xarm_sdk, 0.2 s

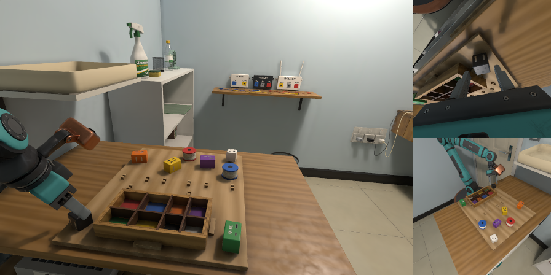R 415 59 66, 40 -19 -90, 42 91 0, 54. Camera 58 -268 402, 92 9 -37, 11 -99 3
arm.set_servo_cartesian([414.8, 58.8, 66.1, -179.7, 26.2, 155.2])
arm.set_gripper_position(418)

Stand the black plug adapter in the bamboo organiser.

arm.set_servo_cartesian([419.4, 56.6, 56.2, -179.7, 26.2, 155.2])
